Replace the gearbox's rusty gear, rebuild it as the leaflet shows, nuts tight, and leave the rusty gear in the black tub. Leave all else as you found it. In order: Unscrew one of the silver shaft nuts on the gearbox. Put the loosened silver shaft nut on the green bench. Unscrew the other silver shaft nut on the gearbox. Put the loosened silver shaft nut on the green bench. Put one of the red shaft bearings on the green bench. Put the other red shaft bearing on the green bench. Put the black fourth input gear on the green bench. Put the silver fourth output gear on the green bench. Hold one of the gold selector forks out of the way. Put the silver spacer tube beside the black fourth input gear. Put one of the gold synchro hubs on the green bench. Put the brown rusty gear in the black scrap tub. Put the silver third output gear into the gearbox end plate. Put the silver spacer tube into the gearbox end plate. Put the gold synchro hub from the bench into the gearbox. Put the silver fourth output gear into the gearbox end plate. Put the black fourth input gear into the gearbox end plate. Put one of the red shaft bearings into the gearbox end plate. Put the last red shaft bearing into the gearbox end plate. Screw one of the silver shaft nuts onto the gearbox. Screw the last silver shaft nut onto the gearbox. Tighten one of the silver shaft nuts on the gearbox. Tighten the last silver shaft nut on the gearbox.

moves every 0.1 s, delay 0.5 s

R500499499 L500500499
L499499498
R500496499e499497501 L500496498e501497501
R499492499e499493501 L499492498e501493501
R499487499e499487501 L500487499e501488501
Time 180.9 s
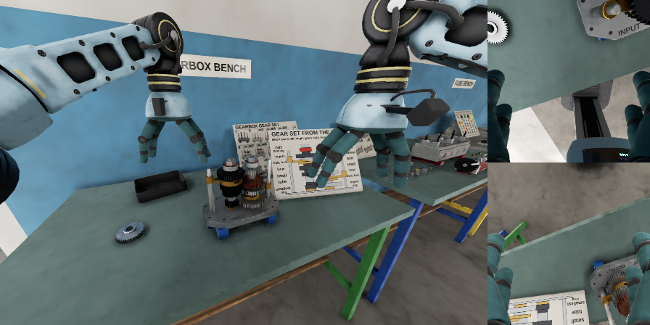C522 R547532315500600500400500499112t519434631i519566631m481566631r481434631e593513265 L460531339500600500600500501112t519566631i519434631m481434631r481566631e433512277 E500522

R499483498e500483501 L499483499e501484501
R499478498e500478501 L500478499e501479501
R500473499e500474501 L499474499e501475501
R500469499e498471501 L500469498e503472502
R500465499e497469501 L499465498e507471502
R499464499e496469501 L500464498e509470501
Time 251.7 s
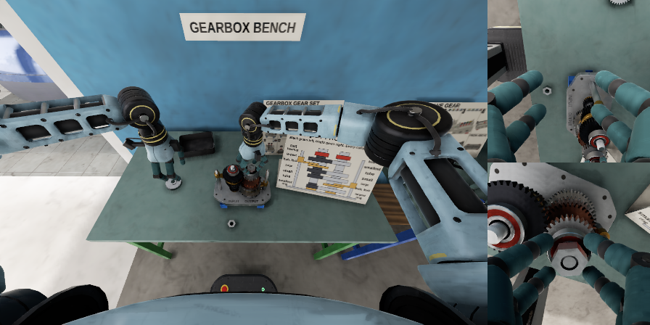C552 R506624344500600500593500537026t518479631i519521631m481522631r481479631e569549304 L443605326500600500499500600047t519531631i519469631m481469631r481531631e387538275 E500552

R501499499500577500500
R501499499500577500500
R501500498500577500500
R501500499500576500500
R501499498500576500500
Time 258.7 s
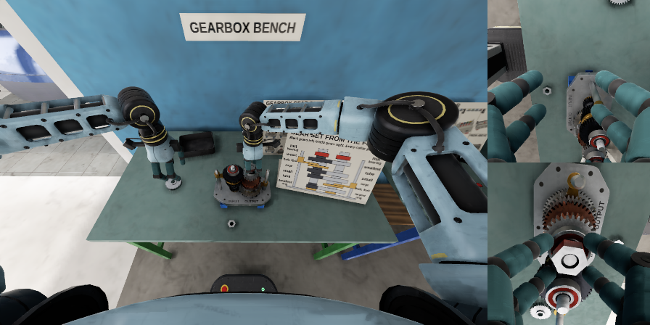C552 R506624344500600500503500400026t518479631i519521631m481521631r481479631e567545304 L443605326500600500499500600047t519531631i519469631m481469631r481531631e387538275 E500552

R501500499500573500500t500506500i500494500r500506500
R501499499500554500500t500506500i500494500m500494500r500506500
R501499498500532500500t500501500i500495500m500494500r500506500
Ri500494500r500506500
Rt500499499i500494500m500494500r500506500
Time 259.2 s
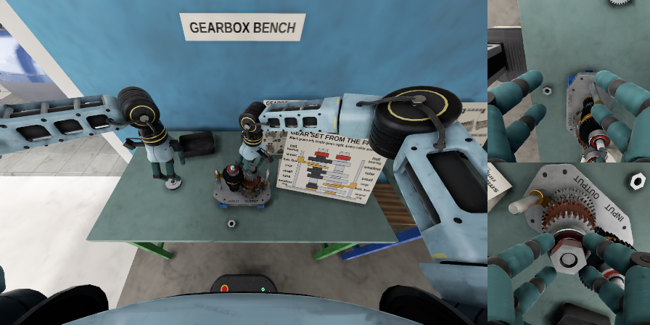C552 R506624344500600500417500445022t518481631i519519631m481519631r481481631e566543303 L443605326500600500499500600047t519531631i519469631m481469631r481531631e387538275 E500552

Ri500499499m500494499r500501499
Ri500500499m500494499
R501500499500496500500t500503499i500495498m500496498r500506498
R501499499500478501500t500508497i500487495m500490495r500514495
R501499499500456501500t500511496i500482493m500486493r500518493
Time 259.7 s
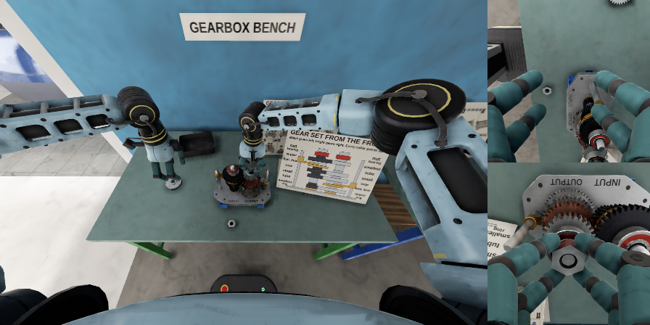C552 R506624344500600500400500498012t518484632i519512632m481512631r481489632e565540303 L443605326500600500499500600047t519531631i519469631m481469631r481531631e387538275 E500552

R501499499500438500500r500517492
R501499499500429500500t500508497i500483492m500486493r500517492
R501499499500426500500t500509497i500482491m500485492r500518491
R501499499500425500500t499510496i500480490m500483491r500520490
R502499499500424500500i500479489m500483490r500520489
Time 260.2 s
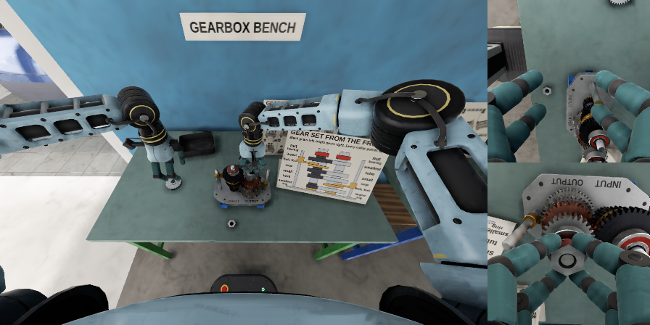C552 R506624344500600500401500489007t519487630i519510631m481507630r481491631e565540303 L443605326500600500499500600047t519531631i519469631m481469631r481531631e387538275 E500552

R502499499501424500500r500520489
R501499500501423500500
R501499500500423501500
R501499500500423501500e499504501
R501499500500424501500
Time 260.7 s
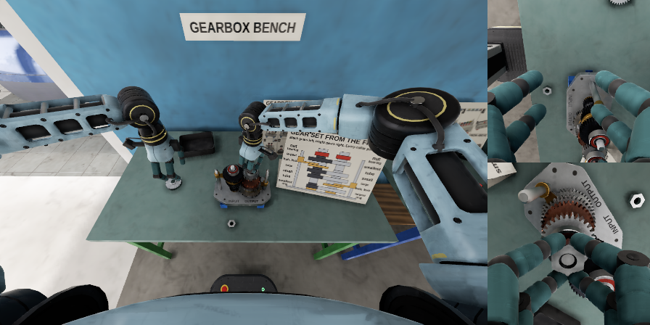C552 R506624344500600499449500414003t519490629i519509631m481505630r481493631e566544304 L443605326500600500499500600047t519531631i519469631m481469631r481531631e387538275 E500552

R501499500501424500500
R501499500501424500500
R501499501500424500500
R500499501500424501500
R500499501500424501500
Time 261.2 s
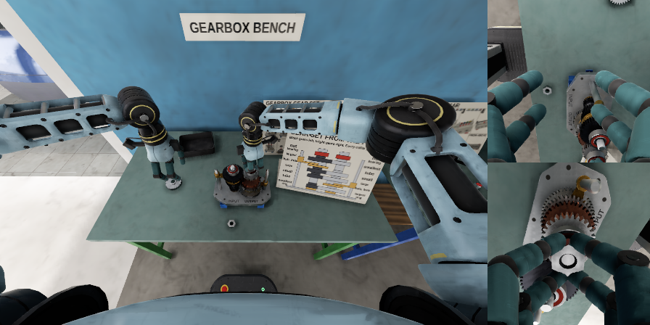C552 R506624344500600499537499407003t519490629i519509631m481505630r481493631e567546304 L443605326500600500499500600047t519531631i519469631m481469631r481531631e387538276 E500552

R500499501500424501500
R500499500500424500500
R499499500500424500500
R499499500500424500500
R499499500500423501500e499500500
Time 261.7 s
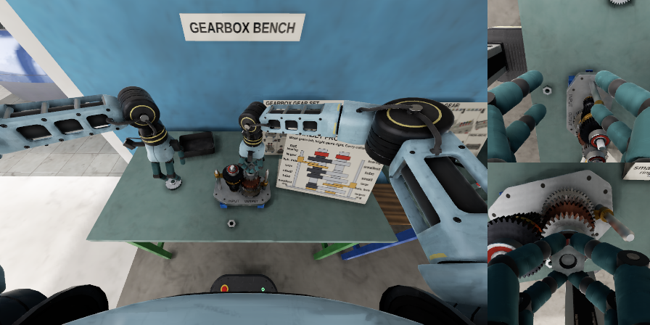C552 R506624344500600500600500492003t519490629i519509631m481505630r481493631e568548304 L443605326500600500499500600047t519531631i519469631m481469631r481531631e387538276 E500552

R499499500500423501500
R499498499500427501500
R499496499500446500500
R499492498500468500500
R500482497
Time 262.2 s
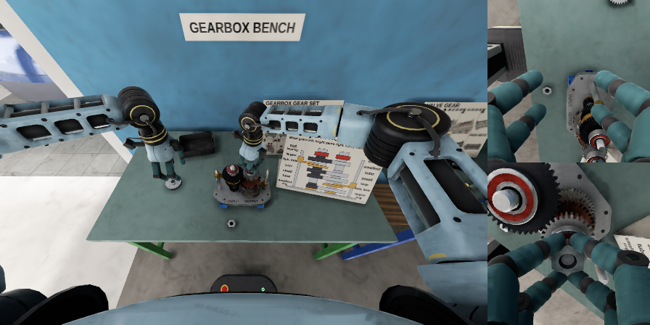C552 R506624344500600500561500580003t519490629i519509631m481505630r481493631e568550304 L443605326500600500499500600047t519531631i519469631m481469631r481531631e387538276 E500552

R502474494500496500500
R506475486500506500500
R512481478500515500500
R517491469500522500500
R520497465500526500500
